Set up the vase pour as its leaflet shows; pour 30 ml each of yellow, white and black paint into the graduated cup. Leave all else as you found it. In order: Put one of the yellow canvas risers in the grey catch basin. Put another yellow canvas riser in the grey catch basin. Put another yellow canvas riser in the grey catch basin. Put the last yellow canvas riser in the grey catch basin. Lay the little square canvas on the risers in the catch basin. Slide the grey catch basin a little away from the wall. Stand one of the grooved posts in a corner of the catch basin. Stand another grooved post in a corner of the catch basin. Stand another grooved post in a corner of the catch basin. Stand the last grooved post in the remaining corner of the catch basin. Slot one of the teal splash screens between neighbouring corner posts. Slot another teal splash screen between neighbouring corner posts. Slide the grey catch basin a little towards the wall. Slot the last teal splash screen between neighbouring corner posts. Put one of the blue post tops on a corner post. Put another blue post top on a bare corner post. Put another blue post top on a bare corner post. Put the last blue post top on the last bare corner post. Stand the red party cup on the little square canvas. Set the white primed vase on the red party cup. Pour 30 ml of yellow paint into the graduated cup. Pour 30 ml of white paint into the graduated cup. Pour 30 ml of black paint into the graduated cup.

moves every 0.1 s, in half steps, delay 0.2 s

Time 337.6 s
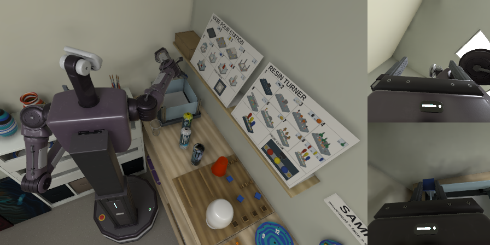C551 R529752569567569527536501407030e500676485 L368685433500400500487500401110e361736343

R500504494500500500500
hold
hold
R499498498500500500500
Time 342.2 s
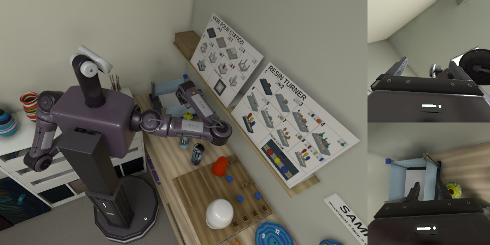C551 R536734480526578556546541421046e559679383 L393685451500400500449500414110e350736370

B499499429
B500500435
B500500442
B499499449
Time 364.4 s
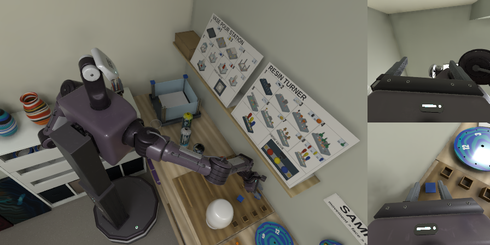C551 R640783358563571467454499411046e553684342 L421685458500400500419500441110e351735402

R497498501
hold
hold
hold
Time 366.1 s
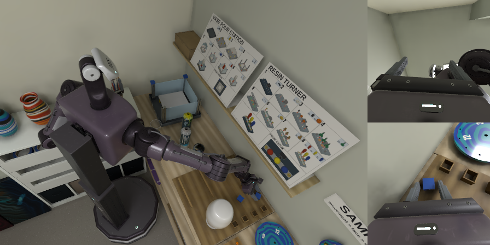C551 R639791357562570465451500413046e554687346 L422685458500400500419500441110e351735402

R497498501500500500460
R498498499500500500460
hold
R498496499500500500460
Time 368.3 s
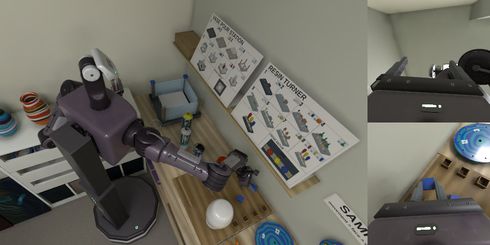C551 R628777366564571472459501409030e550682335 L421685458500400500419500441110e351735402

R420442581503480499500
R420446585502480501500
R421448590502480501500
R422452593500480500500
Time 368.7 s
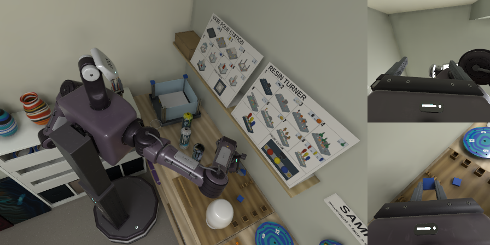C551 R611764384568571484474503404030e547680328 L421685458500400500419500441110e351735402

R425456597500480500500e529492563
R429460598500482500500e536486580
R439468586500486500500e528466588
R449476571500488500500e520448581
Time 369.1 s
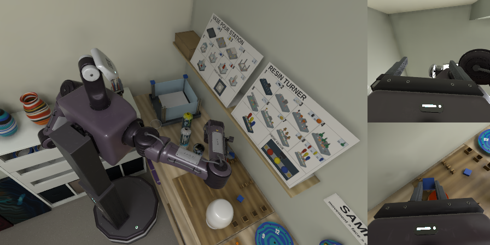C551 R594754405570571495489504401030e551679337 L421685458500400500419500441110e351735402

R458476562501488498500e512438580
R451474572500488500500e505434594
R439470590500484500500e495434614
R432468605500482500500e484440617
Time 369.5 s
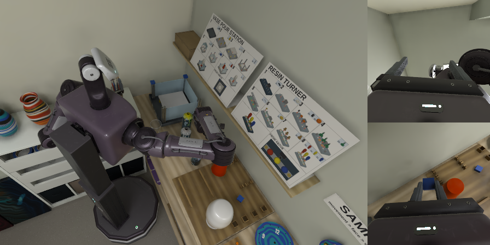C551 R584748421571571502499504400030e556669355 L421685458500400500419500441110e351735402

R432468609500482500500e468434618
R434470610500482500500e454432615
R437474609500482500500e448450604
R440478611500482500500e450474591
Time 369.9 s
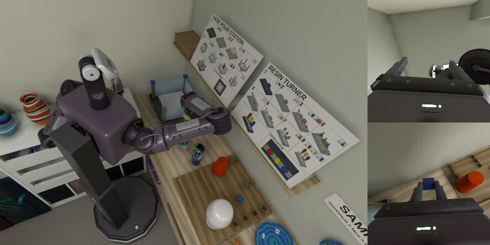C551 R570742444570571511512504401030e552654380 L421685458500400500419500441110e351735402

R444482613500482500500e454494584
R449490615498482499500e454506582
R456496619498484499500
R461504619498486499500
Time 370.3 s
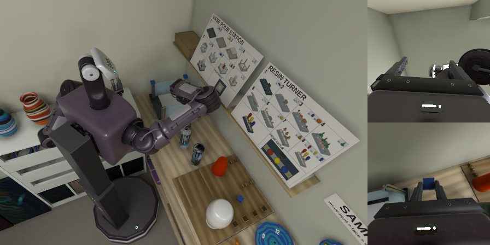C551 R557738469568570520525503403030e541647401 L421685458500400500419500441110e350735402

R466510617498488499500
R472514605500488500500
R480520586500490500500
R489526553
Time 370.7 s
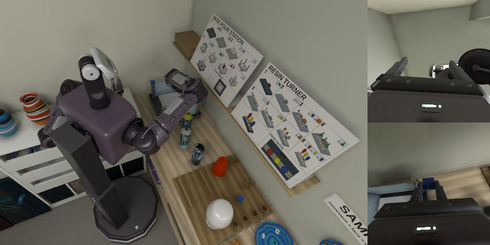C551 R549739496566571525534500406030e529652419 L421685458500400500419500441110e350735402

R497530519
R503522499500498500500
hold
hold
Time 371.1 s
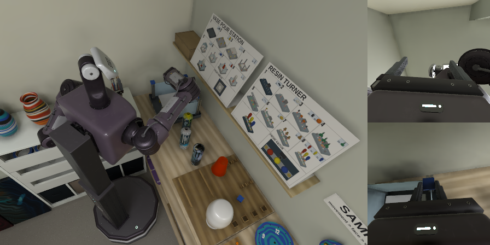C551 R546745506565571527538500407030e522659427 L421685459500400500419500441110e350735402

hold
hold
hold
hold
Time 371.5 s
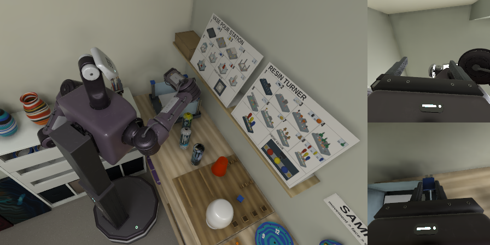C551 R547746506565571527538500408030e523660427 L421685458500400500419500441110e350735402

R503500495
R504500493
hold
hold
hold
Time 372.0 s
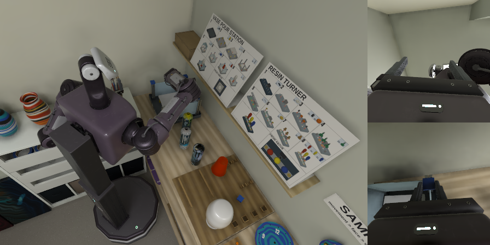C551 R547746506565571527538500408030e523660427 L421685458500400500419500441110e350735402

hold
R499498497
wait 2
R512502504
R524504510
R527506509
R521504506
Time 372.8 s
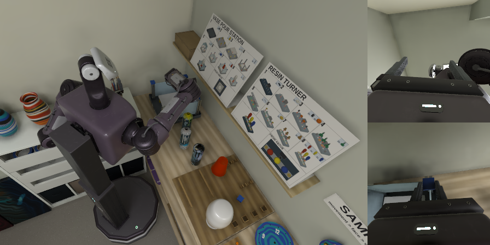C551 R549746507565571527538500408030e523660427 L421685458500400500419500441110e350735402

R513500502
hold
hold
hold
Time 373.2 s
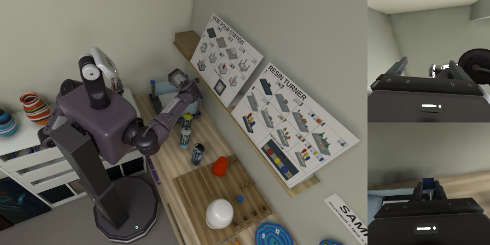C551 R553747508565571527538500408030e524662427 L421685458500400500419500441110e350735402

hold
R501502498
R499506497
R499508497
R499508497
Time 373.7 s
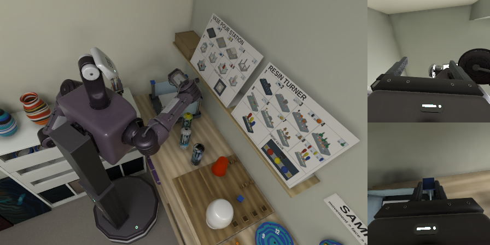C551 R553748508565571527538500408030e524662427 L421685458500400500419500441110e350735402

R499508497e504516500
R499510497
R500510496
R499512497
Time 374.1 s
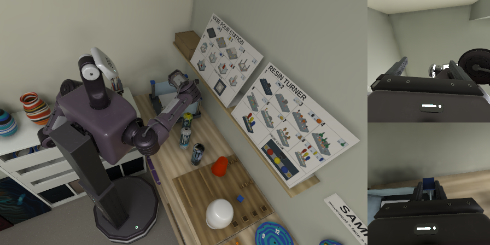C551 R553750508565571527538500408030e524664427 L421685458500400500419500441110e350735402

R499516497e504520502
R497518496
R499518497
R499518497
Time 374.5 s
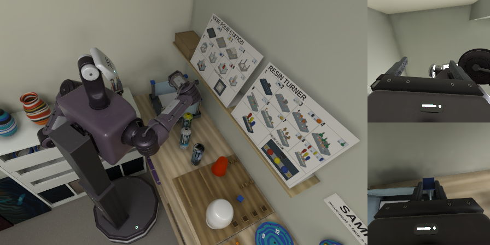C551 R553751508566570527538500408030e525666427 L421685458500400500419500441110e350735402

R499524497
R499528497
R499532497
R501502498499500502500
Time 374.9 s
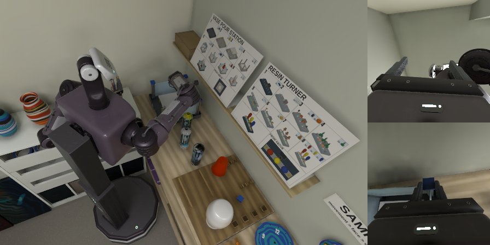C551 R553752508566570527538500407030e525667428 L420685458500400500419500441110e351735402

hold
hold
hold
hold
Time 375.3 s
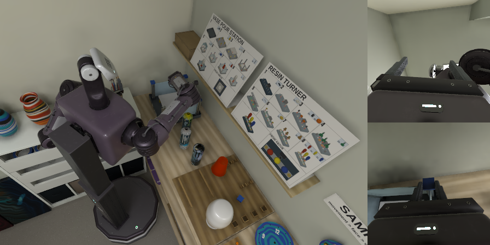C551 R553752509566570527538500407030e525667428 L421685459500400500419500441110e351736402

hold
R498502495498498504516
hold
hold
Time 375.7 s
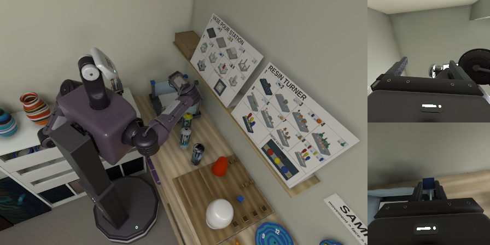C551 R553752509566569527538500407030e525667427 L421685458500400500419500441110e350735402

R497502496
hold
hold
hold
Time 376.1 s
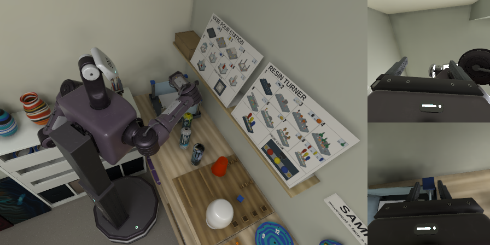C551 R553752508565571527539500408046e525667427 L421685458500400500419500441110e350735402

hold
hold
Re504512500
Re517530493
Re526548488
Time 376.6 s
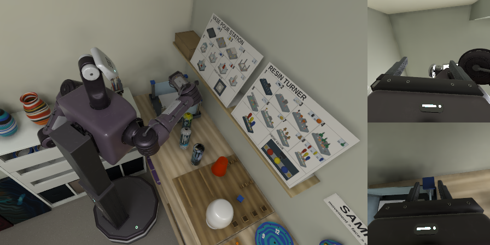C551 R553752508565571527539500408046e525667427 L421685458500400500419500441110e350735402

Re524552483
Re521550488
Re516554486
Re513554487
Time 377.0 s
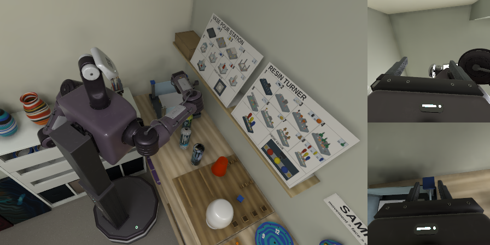C551 R553752508565571527539500408046e530675424 L421685458500400500419500441110e350735402

Re508548488
Re504550488
Re503556486
Re497552487
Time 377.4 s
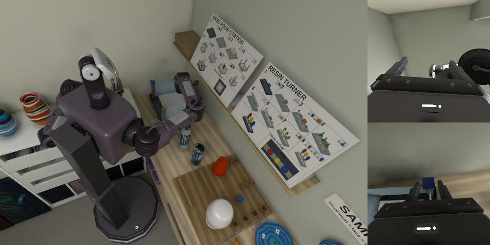C551 R553752508565571527539500408046e533686421 L421685458500400500419500441110e350735402

Re495550488
R498498499e493550487
Re491548487
Re492546485
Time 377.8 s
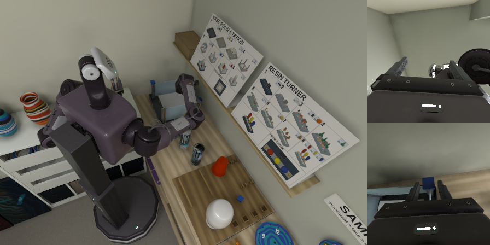C551 R553752508565571527539500408046e533698418 L421685458500400500419500441110e350735402

Re493544483
Re491542482
Re493538483
Re494534481
